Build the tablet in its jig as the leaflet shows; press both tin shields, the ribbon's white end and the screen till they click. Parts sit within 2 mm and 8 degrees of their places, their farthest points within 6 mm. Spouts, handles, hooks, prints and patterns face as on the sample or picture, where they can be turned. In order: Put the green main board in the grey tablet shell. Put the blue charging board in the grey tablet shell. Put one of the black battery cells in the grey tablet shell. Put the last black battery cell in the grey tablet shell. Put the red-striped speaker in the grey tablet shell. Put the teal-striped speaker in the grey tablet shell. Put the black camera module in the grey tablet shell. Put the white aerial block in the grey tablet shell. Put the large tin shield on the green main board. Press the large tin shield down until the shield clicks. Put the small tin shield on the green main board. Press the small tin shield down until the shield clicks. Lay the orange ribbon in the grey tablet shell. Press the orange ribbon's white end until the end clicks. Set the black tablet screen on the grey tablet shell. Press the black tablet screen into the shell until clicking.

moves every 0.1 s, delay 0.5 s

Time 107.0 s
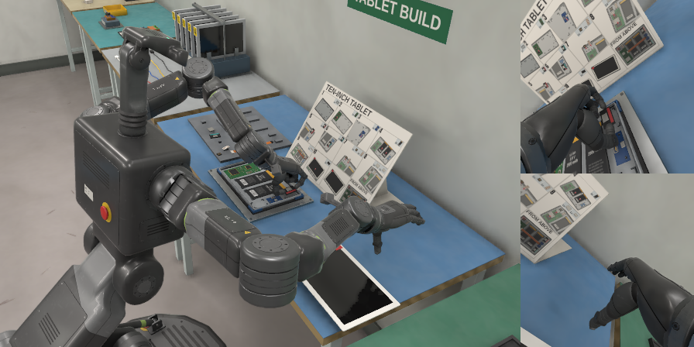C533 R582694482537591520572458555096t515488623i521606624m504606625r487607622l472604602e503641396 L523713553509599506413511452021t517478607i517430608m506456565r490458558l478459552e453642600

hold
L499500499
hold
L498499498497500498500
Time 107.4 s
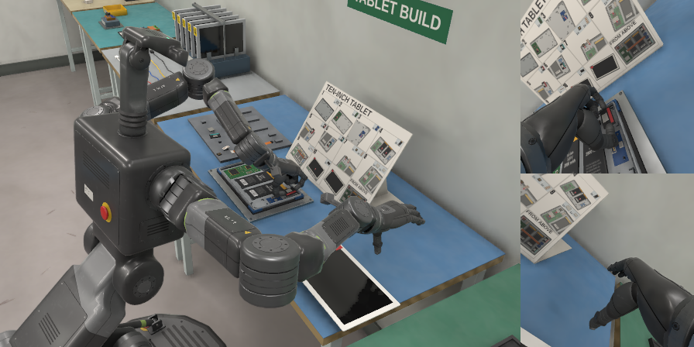C533 R582694482537591520572458555096t515488623i521606624m504606625r487607622l472604602e503641396 L524715553510599506413512453021t517478607i517430608m506456565r490458558l478459552e454643600

L496500499494500496500
L496500499495500497500
hold
hold
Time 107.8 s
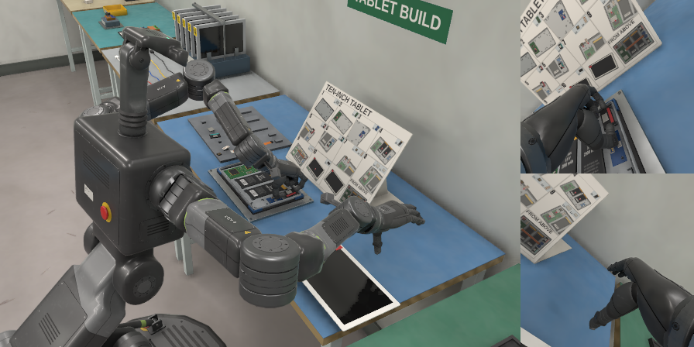C533 R582694482537591520572458555096t515488623i521606624m504606625r487607622l472604602e503641396 L524716553510599506412512453021t516478607i517430608m506456565r490458558l478459552e454643600

hold
Lt500499500i501503499
Lt501500500i500501500
Lt500501500i500499500
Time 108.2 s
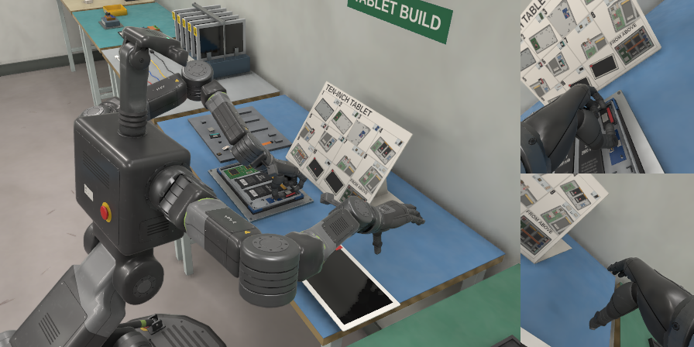C533 R582694482537591520572458555096t515488623i521606624m504606625r487607622l472604602e503641396 L523716552513599501413512453020t516478606i517429609m506456565r490458558l478459552e452645603

Lt500502500i499498500
Lt500504500i500497499
hold
hold
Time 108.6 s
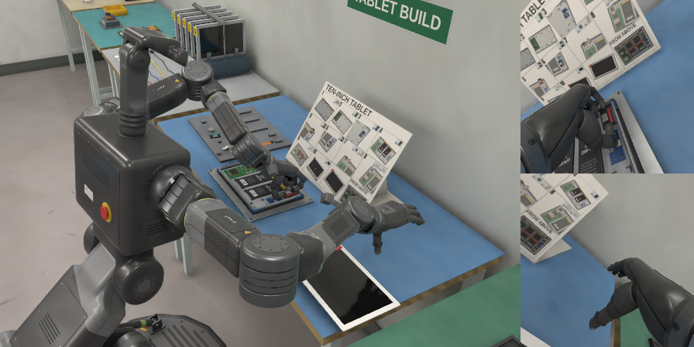C533 R582694482537591520572458555096t515488623i521606624m504606625r487607622l472604602e503641396 L523716552513599501413512453020t516478606i517429609m506456565r490458558l478459552e452645603

Lt501503501i500499500
hold
hold
L499497500t501506501i499497500m500501504r500501502l500501502
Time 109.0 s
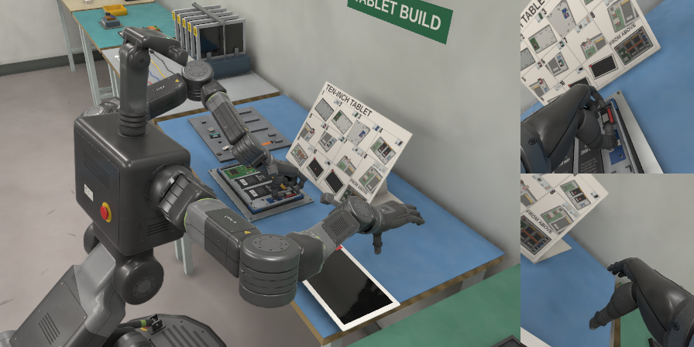C533 R582694482537591520572458555096t515488623i521606624m504606625r487607622l472604602e503641396 L523716552513599501413512453024t515480606i517426608m506456565r490458558l478459552e452645603

L499493500m500500506r500503503l501502503
L499489500500500499500t502506501i500498500m500501507r500501506l501503503
L498485502t501500500m500500505l500501504
L494483507500501500500t500497499m500500503l500500504e492488506
L489484515500502500500m500500502r500500502e485486512
L479490529500504501500r500500502e473488523
L471495541501505502500m500500501
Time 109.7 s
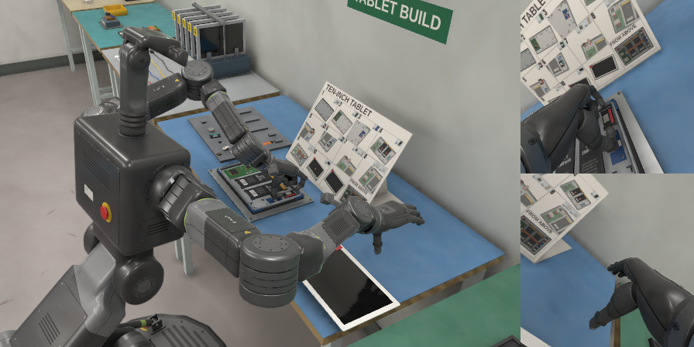C533 R582694482537591520572458555096t515488623i521606624m504606625r487607622l472604602e503641396 L523714552513599500413512453031t516485607i516423608m506456569r490460560l479461554e452644603

L466499548501505502500r500500501l500500501
L465499549500505502500e448497534
L465500549500504502500e446499530
L465501549500504502500e443500526
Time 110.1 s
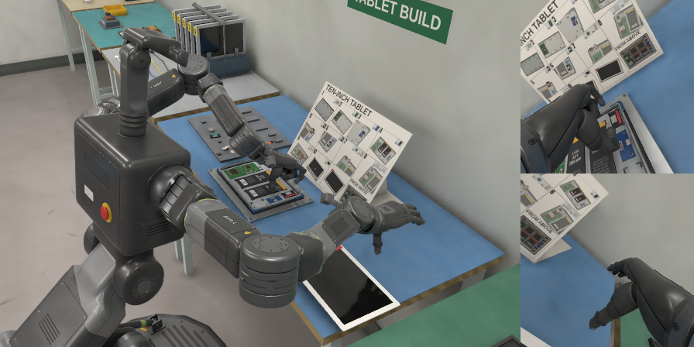C533 R582694482537591520572458555096t515488623i521606624m504606625r487607622l472604602e503640396 L520709556513599500412512454029t517483607i516423608m506457574r490459564l478461559e445639608

L466501548500503502500e443500521
L465501548500503502500
L465502548500502503500
L466501548501502502500
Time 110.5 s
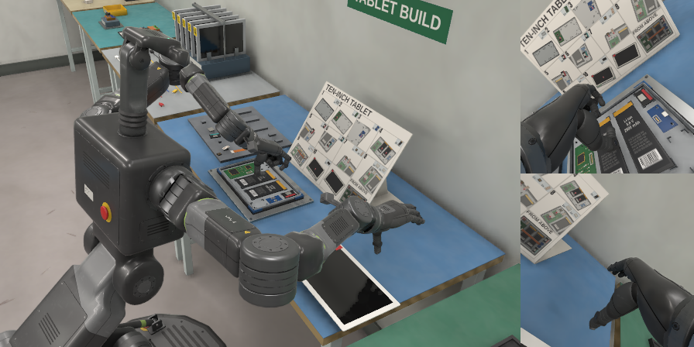C533 R582694482537591520572458555096t515488623i521606624m504606625r487607622l472604602e503641396 L507708575511599500409510461028t516483607i516423608m506457574r490460566l478461560e425638622

L466501549501502502500e445503504
L465501548500502502500
L466501548500502502500
L465502549500502502500
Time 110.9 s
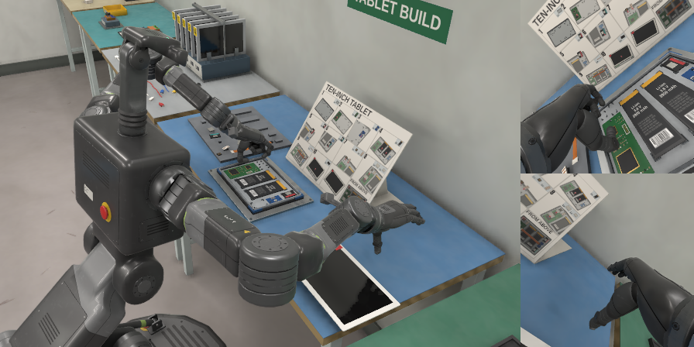C533 R582694482537591520572458555096t515488623i521606624m504606625r487607622l472604602e503641396 L494709594508600500407507465028t516483607i516423608m506457574r490460566l478461560e401639630

L466502549500502502500e457517494
L466502549500502503500
L466503548
L468502546501501502500
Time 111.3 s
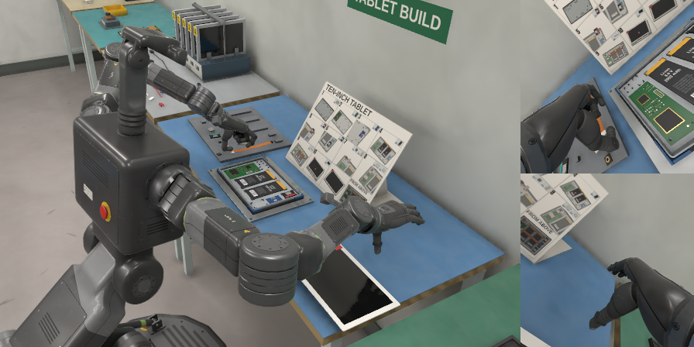C533 R582694482537591520572458555096t515488623i521606624m504606625r487607622l472604602e503640396 L480710614505600500406505468028t516483607i516423608m506457574r490460566l478461560e379642630

L474503536501501502500
L483502523
L492500511
hold
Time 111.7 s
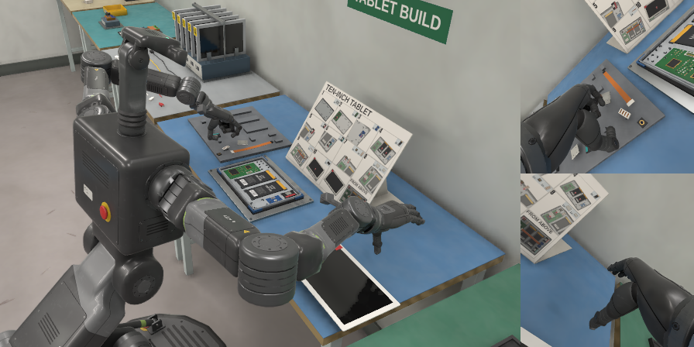C533 R582694482537591520572458555096t515488623i521606624m504606625r487607622l472604602e503641396 L466711633502600499405502470028t516483607i516423608m506457574r490460566l478461560e363648628

L500499500
hold
hold
hold
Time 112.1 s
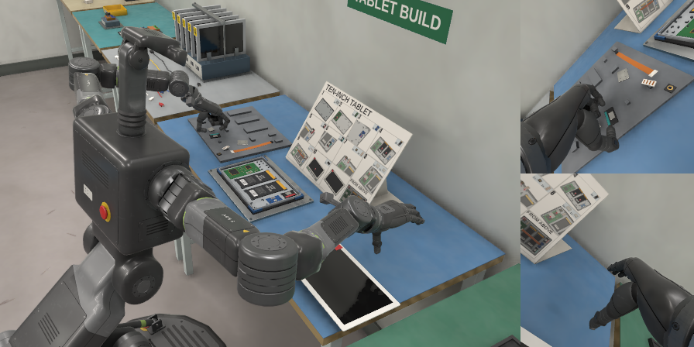C533 R582693482537591520572458555096t515488623i521606624m504606625r487607622l472604602e503641396 L457712646500600500404500471028t516483607i516423608m506457574r490460566l478461560e358651626

hold
L500500499
hold
hold
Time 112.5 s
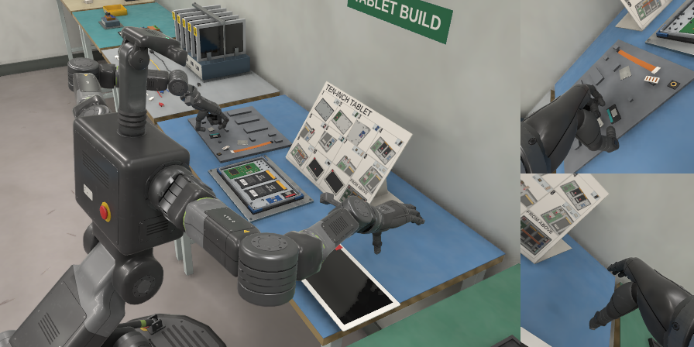C533 R582693482537591520572458555096t515488623i521606624m504606625r487607622l472604602e503641396 L457712647500600500404500471028t516483607i516423608m506457574r490460566l478461560e358651626

L500499500
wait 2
L502502499
L505504499
L506507499
L505509499
L503509499
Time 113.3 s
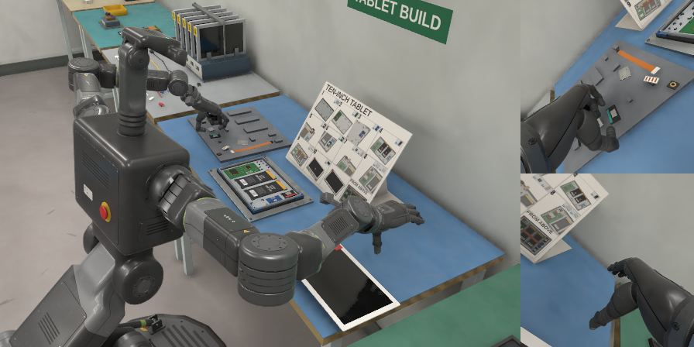C533 R582693482537591520572458555096t515488623i521606624m504606625r487607622l472604602e503641396 L457712647500600500404500471028t516483607i516423608m506457574r490460566l478461560e358651626

L501508500
L500506500
L499504500
hold
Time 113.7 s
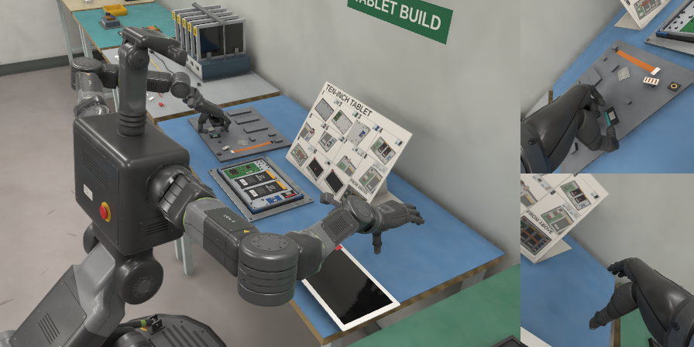C533 R582694482537591520572458555096t515488623i521606624m504606625r487607622l472604602e503641396 L459715646500600500404500471028t516483607i516423608m506457574r490460566l478461560e361651627

hold
hold
Lt500495500i500505500
hold
